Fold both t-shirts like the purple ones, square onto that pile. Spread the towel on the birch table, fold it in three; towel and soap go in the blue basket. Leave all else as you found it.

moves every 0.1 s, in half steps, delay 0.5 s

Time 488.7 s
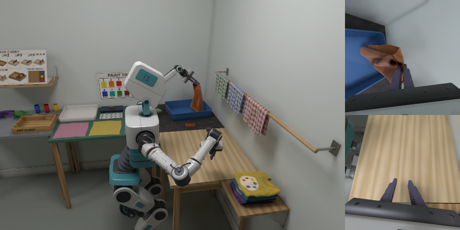C526 R560730561497590544600500507040e514699481 L567681784576561522559421517007e461677734

hold
hold
hold
hold
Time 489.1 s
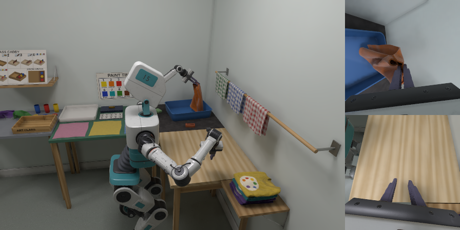C526 R560730561497590544600500507040e514699481 L567681784576561522559421517007e461677734

hold
hold
hold
hold
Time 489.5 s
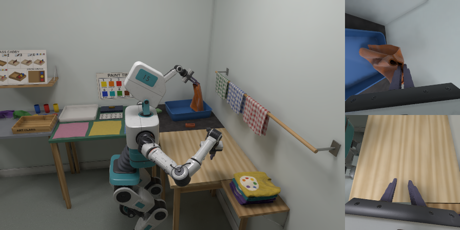C526 R560730561497590544600500507040e514699481 L567681784576561522559421517007e461677734

hold
hold
hold
hold
hold
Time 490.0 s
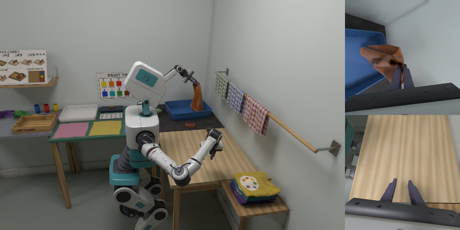C526 R560730561497590544600500507040e514699481 L567681784576561522559421517007e461677734

hold
hold
L516498500502500496500
L528498499502500493500
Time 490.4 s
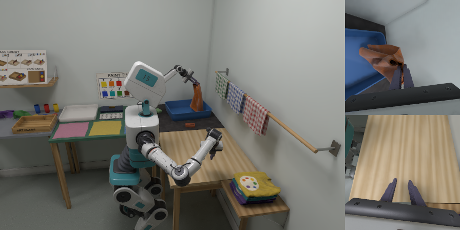C526 R560730561497590544600500507040e514699481 L567681784576561522559421517007e461677734

L534502500503500492500
L534502500502500490500
L534504500502500490500
L535506501504500489500
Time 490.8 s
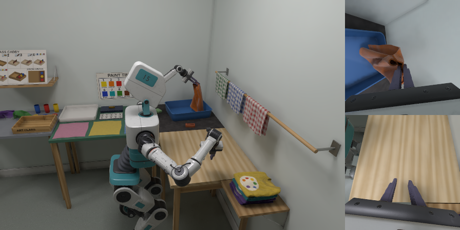C526 R560730561497590544600500507040e514699481 L567681784576561522559421517007e461677734

L534508503504500489500
L533508501504500489500e503506500
L533512501504500489500
L533516501504500489500
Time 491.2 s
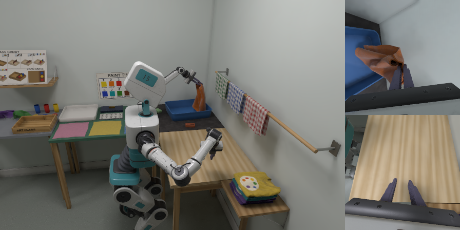C526 R560730561497590544600500507040e514699481 L575681784580556523554417516007e464678733

L531524502502500490500
L525528502501500492500
L510532499
L493532498500500500500
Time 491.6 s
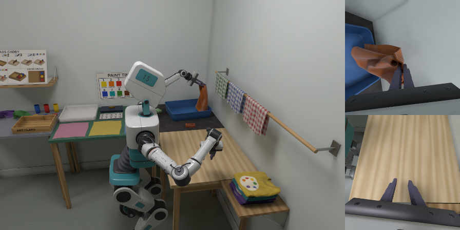C526 R560730561497590544600500507040e514699481 L582683784584549524547413513007e466680733

L475530495500500503500
L465530493498500507500
L459526492498500510500
L461520491496500511500
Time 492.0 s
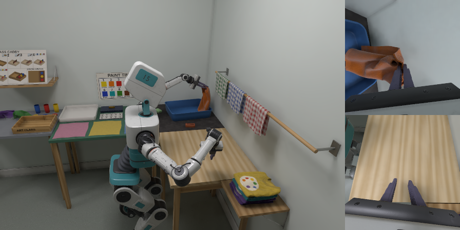C526 R560730561497590544600500507040e514699481 L588689784586544525542410512007e467683733

L458516491496500511500
L455514491495500512500
L454514492496500514500
L457516492496500514500
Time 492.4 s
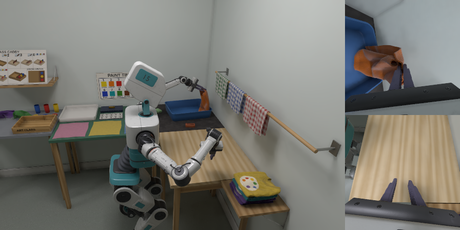C526 R560730561497590544600500507040e514699481 L582696783585547525545412513007e461686735

L459520492496500511500
L461522491496502511500
L461524491496502511500
L462524493496500511500
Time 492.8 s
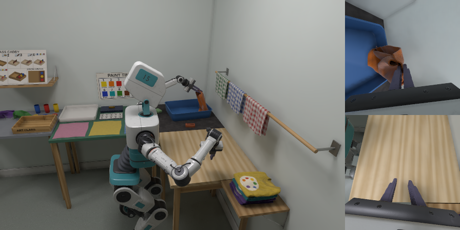C526 R560730561497590544600500507040e514699481 L573699781580555524553416516007e454687737

L464526491498500510500
L465526493498500510500
L467528492496500511500
L468528493497500508500
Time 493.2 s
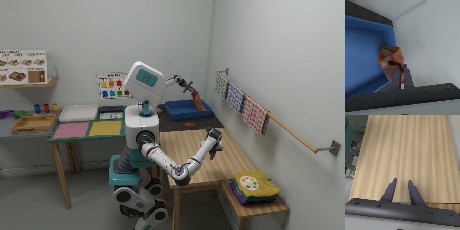C526 R560730561497590544600500507040e514699481 L564704780575562522560422517007e449688737

L471528493497500508500
L471528493497500508500
L472526495498500507500
L472526495498500507500
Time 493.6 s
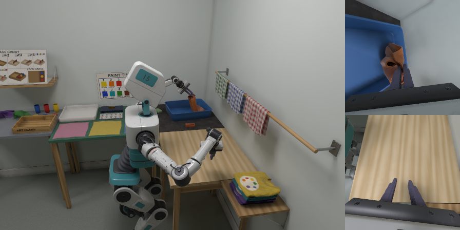C526 R560730561497590544600500507040e514699481 L556709778570568521565427519007e443690738

L474528494497502508500
L476528494497502508500
L478528495498500507500
L479526497498500507500
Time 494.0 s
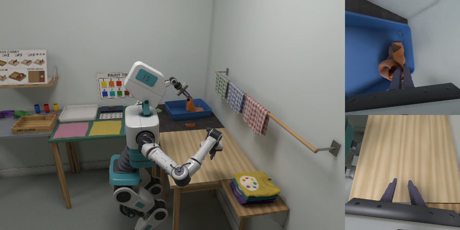C526 R560730561497590544600500507040e514699481 L549716777566572520569431520007e439691738

L480526496498500507500
L483524496498500507500
L490514498
hold
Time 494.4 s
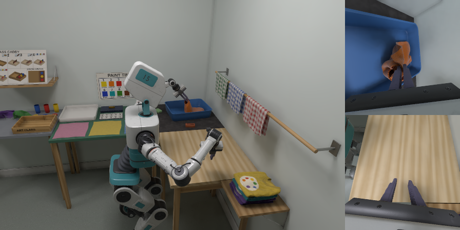C526 R560730561497590544600500507040e514699481 L544722775563576518573435521007e435692737

hold
hold
hold
L490506498498500504500
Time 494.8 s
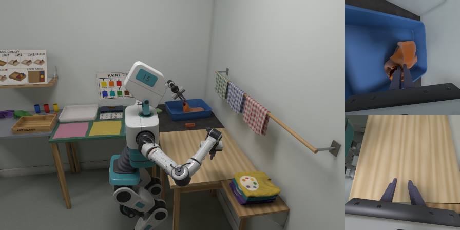C526 R560730561497590544600500507040e514699481 L540727775559579517576439522007e432693737

L480516496499500508500
L475522495498500513500
L472524495496500514500
L471526493496500514500
L469528495495500515500
L469528495494500518500
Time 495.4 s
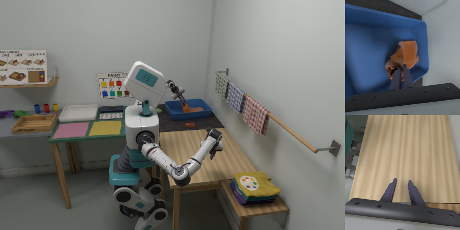C526 R560730561497590544600500507040e514699481 L538728774557580516577440523007e432693737

L472528495494500518500
L474528494494500518500
L475528495494500518500
L478526495496500520500
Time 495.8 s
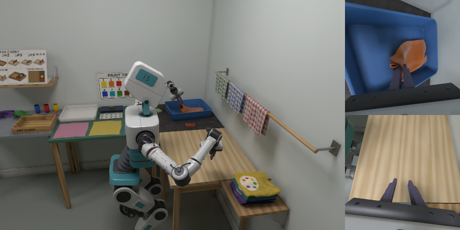C526 R560730561497590544600500507040e514699481 L532734773549586515583449524007e431693737

L480526496496500520500
L485526497494500518500
L489524499495500515500
L490524498495500515500
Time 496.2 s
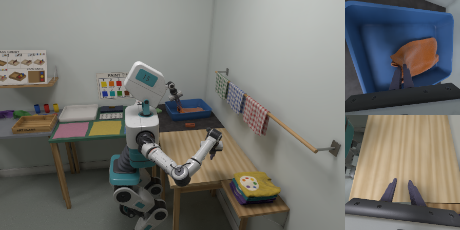C526 R560730561497590544600500507040e514699481 L526740772537592511589461526007e432693737

L490522498497500515500
L494518500498500513500
Re502500499 L497516500498500510500e518492500
hold
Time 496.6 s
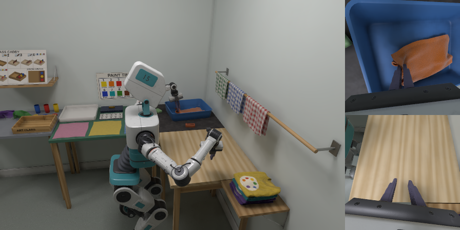C526 R560730561497590544600500507040e514699481 L522745771524597507593475527007e437693737

L500502500
hold
hold
L500500500498500501500
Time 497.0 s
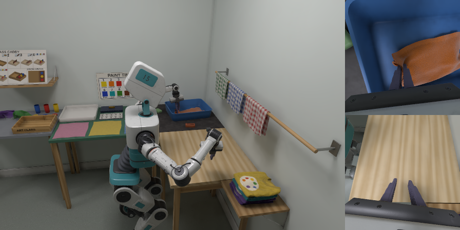C526 R560730561497590544600500507040e514699481 L520750771515599504595485527007e442693738

R500498500 L500498500
R500492500e497488497 L500492500
R500482500e497476497 L500482500e497482500
R500472500e499470498 L500472500e497468500
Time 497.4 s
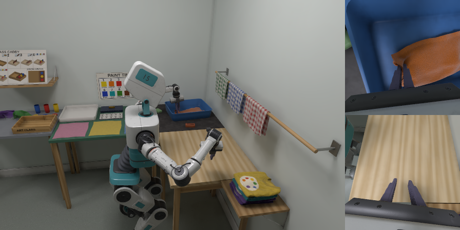C526 R560730561497590544600500507040e514699481 L520751771514599504595486527007e443692738

R500464500e500462500 L500464500e500460500
R500454500e500454500 L500454500e500456500
R500446500e501450502 L500444500e500452500
R500444500e501452502 L500444500e500452500
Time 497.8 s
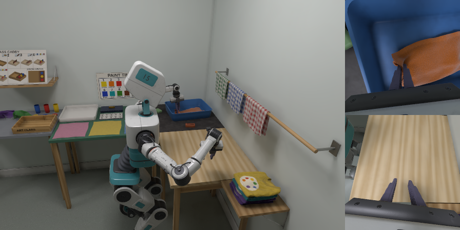C526 R560728561497590544600500507040e514698481 L520749771513599504595486527007e443691738

R500448500e501454502 L500450500e500454500
R500454500e500456500 L500456500e500456500
R500458500e499456498 L500458500e500456500
R500456500e500456500 L500454500e500454500
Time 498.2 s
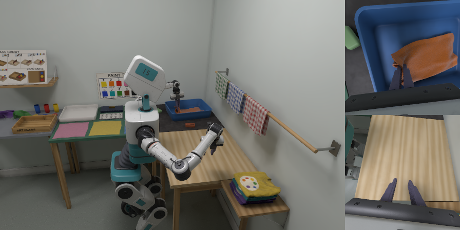C526 R560719561497590544600500507040e514689481 L520740771513599504595486527007e443683738

R500456500e500456500 L500454500e500454500
R500458500e499456498 L500458500e497456500
R500458500e499456498 L500458500e497456500
R500456500e499456498 L500454500e498456501
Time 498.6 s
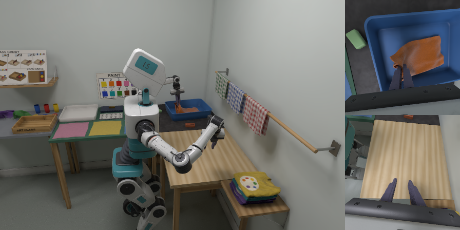C526 R560708561497590544600500507040e514679482 L520729771513599504595486527007e443673738

R500454500e500454500 L499454498e500456500
R500456500e500454500 L500456500e498454501
R500456500e500456500 L500456500e500454500
R500460500e499458498 L500458500e497456500
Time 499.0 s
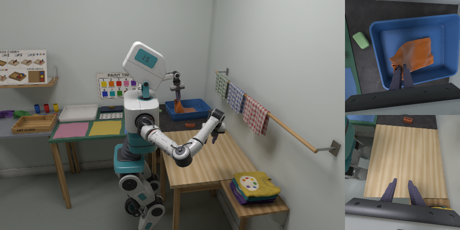C526 R560698561497590544600500507040e514669482 L520719771513599504595486527007e443663738

R500468500e497460497 L500468500e497458500
R500480500e497472497 L500480500e497472500
hold
R500498500 L500498500
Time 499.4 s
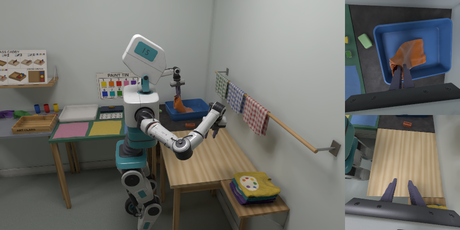C526 R560688561497590544600500507040e514659482 L520709771513599504595486527007e443653738

hold
hold
hold
hold
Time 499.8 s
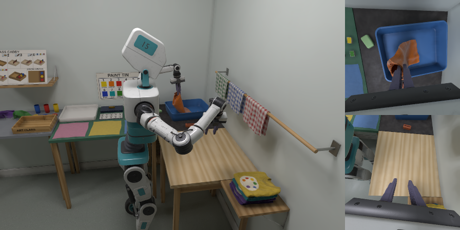C526 R560682561497590544600500507040e514650481 L520703771513599504595486527007e443644738

L500488500
L497478500502500499500
L494470500
L492464499
L490462498500500497500
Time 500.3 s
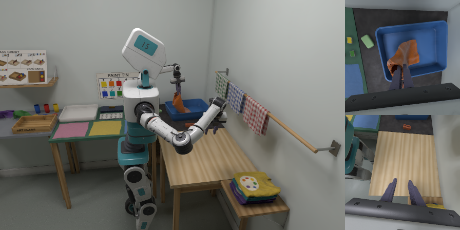C526 R560682561497590544600500507040e514650481 L520703771513599504595486527007e443644738

L489460496
L486456496
L485454497502500499500
L482454497502498496500
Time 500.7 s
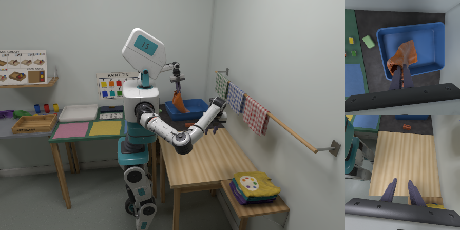C526 R560682561497590544600500507040e514650481 L520698771514599504595485527007e442644738

L478454495
L475452492500500497500
L472452489
L467456489500500497500
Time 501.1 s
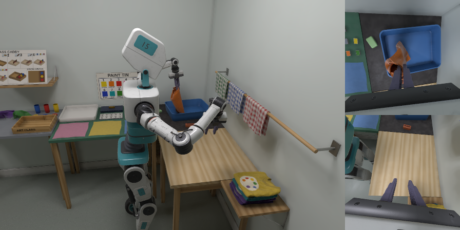C526 R560682561497590544600500507040e514650481 L517689770516599505595484527007e441643738

L464464489
L463474490502500499500
L463482490502500499500
L461488488
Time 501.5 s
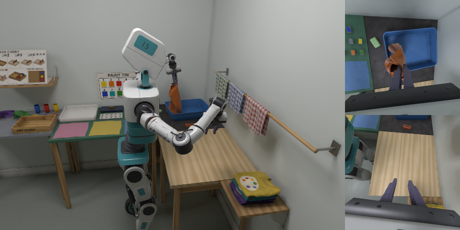C526 R560682561497590544600500507040e514650481 L512679769519598506594481528007e437644737

L461492488499500498500
L461494488
L464496489
L471496491500500500500
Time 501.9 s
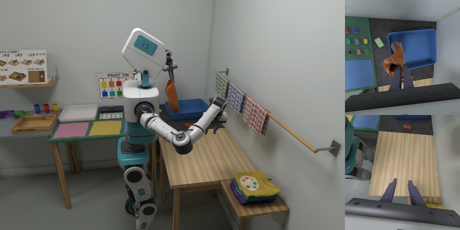C526 R560682561497590544600500507040e514650481 L504672767520598507594479528007e432645737

L478498493
L486500496
hold
hold
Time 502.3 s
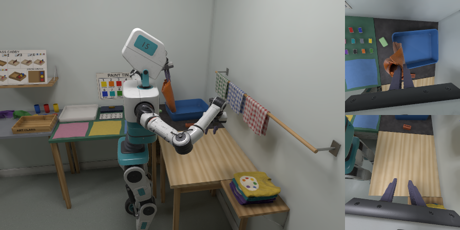C526 R560682561497590544600500507040e514650481 L495670764521597507593478528007e425647736

hold
hold
hold
hold
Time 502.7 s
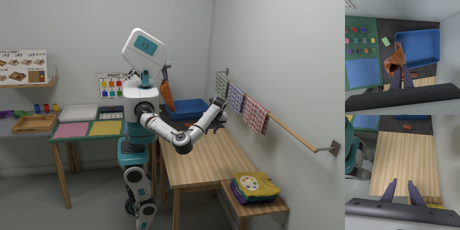C526 R560682561497590544600500507040e514650481 L491670763521597507593478528007e421649735

hold
hold
hold
hold
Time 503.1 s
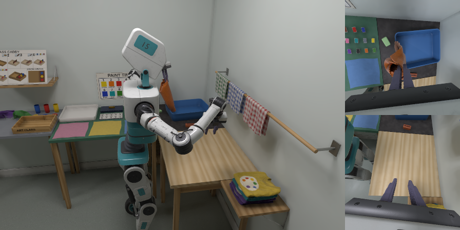C526 R560682561497590544600500507040e514650481 L491670763521597507593478528007e422649735

hold
hold
hold
hold
hold
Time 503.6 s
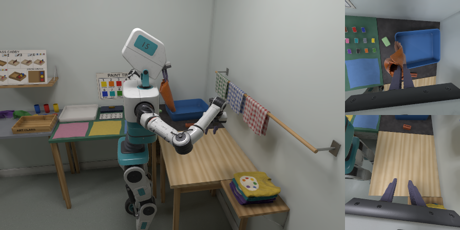C526 R560682561497590544600500507040e514650481 L491670763521598507593478528007e422649735

hold
L499486498502500493500
L499474498502500490500
L497470497504500489500
L496474495504500489500
L492478494504500489500
L488482492502500487500
L484486490504500486500
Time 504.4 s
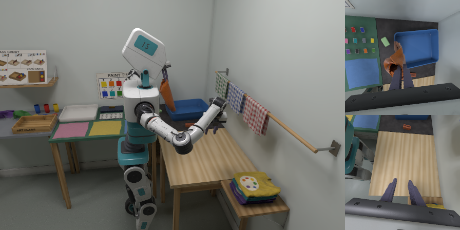C526 R560682561497590544600500507040e514650481 L491668763524597507593475528007e421649734

L480492488504500489500
L470500483502500490500e452514478
L463506481501502492500e445512473
L470514486e456506477
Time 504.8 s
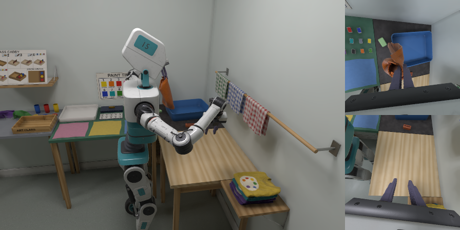C526 R560682561497590544600500507040e514650481 L490662762532594510590466527007e419650734

L486524493500500503500e470500483
L499540498497500508500e476488487
L504548502496500511500e482476491
L503532503e486482493
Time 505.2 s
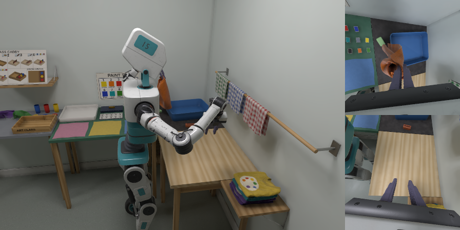C526 R560682561497590544600500507040e514650481 L484661759540591512587458526007e411654730

L500510500
L499500498500500500500
hold
hold
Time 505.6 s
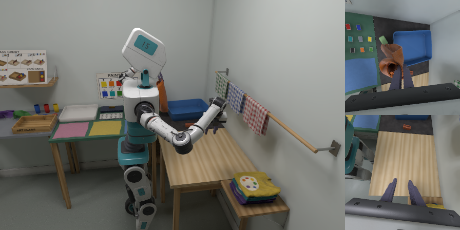C526 R560682561497590544600500507040e514650481 L481668757537592511589461526007e403654726

hold
hold
hold
hold
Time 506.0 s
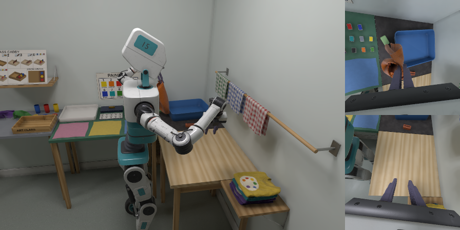C526 R560682561497590544600500507040e514650481 L481671758535593511589463526007e401651725

hold
hold
hold
hold
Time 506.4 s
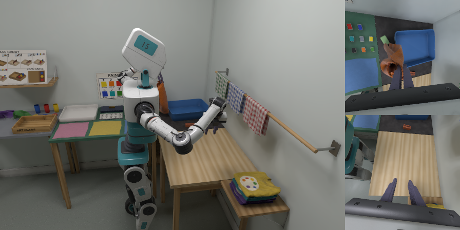C526 R560682561497590544600500507040e514650481 L481671758535593511589463526007e401651725

hold
hold
hold
hold
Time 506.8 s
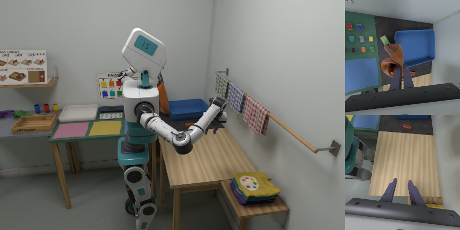C526 R560682561497590544600500507040e514650481 L481671758535593511589463526007e401651725

hold
hold
hold
hold
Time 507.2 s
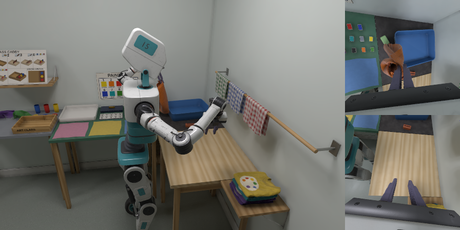C526 R560682561497590544600500507040e514650481 L481671758535593511589463526007e401651725

hold
hold
hold
hold
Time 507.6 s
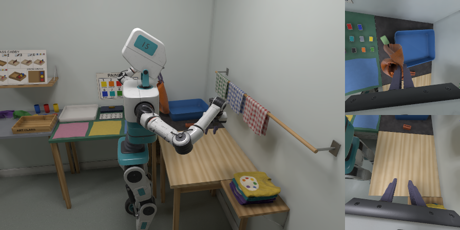C526 R560682561497590544600500507040e514650481 L481671758535593511589463526007e401651725

hold
hold
hold
hold
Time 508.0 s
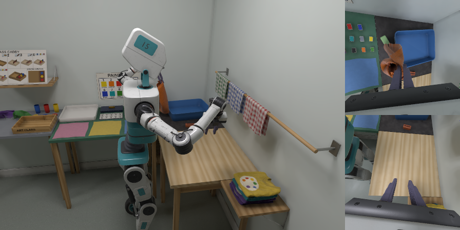C526 R560682561497590544600500507040e514650481 L481671758535593511589463526007e401651725

hold
hold
hold
hold
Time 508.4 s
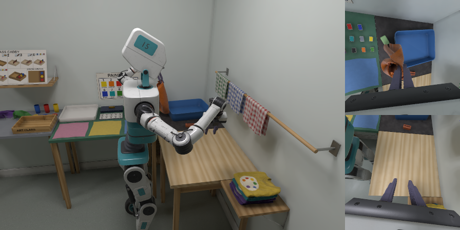C526 R560682561497590544600500507040e514650481 L481671758535593511589463526007e401651725

hold
hold
hold
hold
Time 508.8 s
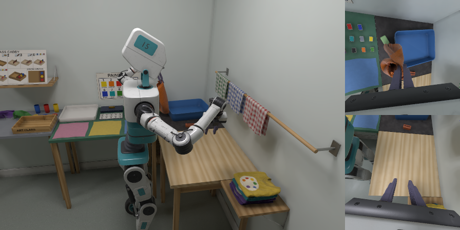C526 R560682561497590544600500507040e514650481 L481671758535593511589463526007e401651725

hold
hold
hold
hold
